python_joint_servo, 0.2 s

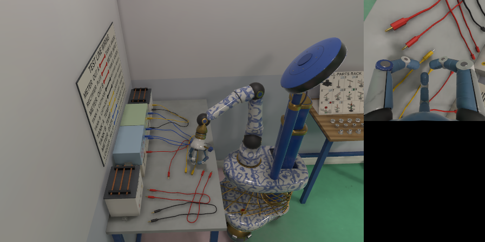R joints -74 -8 -56 120 23 47 -4, 422 193 45, 20 47 -86, 96 6 26, 23, tips 0 -19 133, 17 10 133, -17 10 132. Torso joints 288. Base. Camera 474 1165 1134, 1 -78 -63, -100 1 -3
arm.servo_j([-1.291, -0.135, -0.979, 2.087, 0.409, 0.812, -0.061])
arm.gripper.move(0.023)
arm.move_thumb(0.000, -0.019, 0.133)
arm.move_index(0.017, 0.010, 0.133)
arm.move_middle(-0.017, 0.010, 0.132)
torso.move(0.288)
base.move(0.000, 0.000, 0.000)

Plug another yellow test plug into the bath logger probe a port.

arm.servo_j([-1.308, -0.103, -0.998, 2.092, 0.459, 0.804, -0.112])
arm.move_middle(-0.018, 0.010, 0.132)
